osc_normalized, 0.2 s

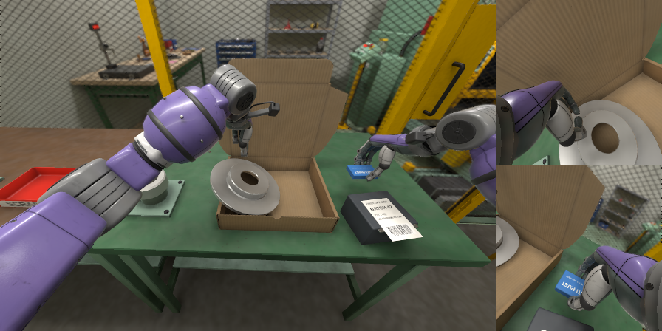R 573 -326 126, 3 20 -98, 100 5 4, 40, tips 15 16 125, 21 72 126, 4 71 125, -13 71 122. L 624 9 144, -11 0 -99, -99 4 11, 0, tips 18 -37 104, 18 -59 106, 7 -44 70, -10 -41 62. Base. Head 0 39. Camera 177 -1 459, 78 0 -63, 0 -100 0

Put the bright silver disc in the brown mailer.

[0.000, 0.000, 0.000, 0.000, 0.000, 0.000, 0.48, 0.000, 0.000, 0.000, 0.000, 0.000, 0.000, 0.000, 0.000, 0.000, 0.000, 0.000, 0.000, 0.010, -0.117, -0.025, 0.000, 0.000, 0.000, 0.98, 0.001, 0.026, 0.017, 0.000, 0.006, 0.014, 0.000, 0.001, 0.032, 0.000, 0.006, 0.023, 0.000, 0.000, 0.000, 0.000, 0.000]
